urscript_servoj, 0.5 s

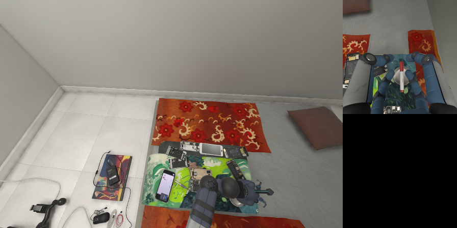R joints 22 22 69 70 -44 134, 322 -385 468, -1 -72 -69, -70 50 -51, 43, tips 0 -30 146, 29 0 147, 0 30 146, -30 0 146. Torso joints 182. Base. Head 4 57. Camera 270 5 1203, 54 4 -84, 7 -100 0
servoj([0.3840, 0.3797, 1.2109, 1.2145, -0.7750, 2.3306])
rq_move(182)
set_thumb([0.000, -0.030, 0.146])
set_index([0.029, 0.000, 0.147])
set_middle([0.000, 0.030, 0.146])
set_ring([-0.030, 0.000, 0.146])
set_torso([0.182])
set_base([0.000, 0.000, 0.0000])
set_head([0.0722, 0.9953])

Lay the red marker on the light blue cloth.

servoj([0.3818, 0.3802, 1.2337, 1.2365, -0.7826, 2.3008])
set_middle([0.000, 0.030, 0.147])
set_ring([-0.030, 0.000, 0.147])
set_torso([0.129])
